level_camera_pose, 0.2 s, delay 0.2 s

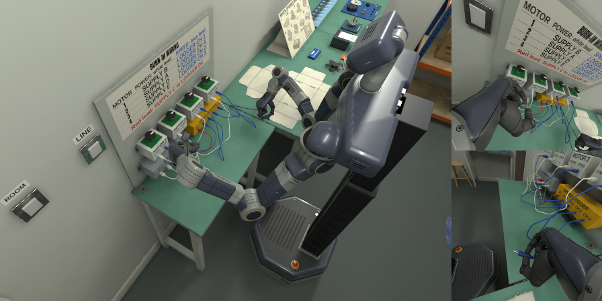R 244 1141 1038, 22 91 -36, -91 5 -42, 0, tips 18 35 106, 19 56 108, 6 45 63, -10 42 56, -22 41 51. L -112 846 644, 37 49 79, 93 -26 -28, 11, tips 17 -29 106, 17 -65 108, 7 -44 74, -10 -40 66, -22 -39 60. Base. Camera 1216, 2 81 59, 100 -2 0
R561785510522591464409505458000t500500500i500500500m500500500r500500500l500500500 L472711411537549579593474472011t500500500i500500500m500500500r500500500l500500500 B500500500

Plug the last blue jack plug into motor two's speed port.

R560775509508592462401511507001t501512493i502489492r499501500 L472711411537549579593474473011m500500499
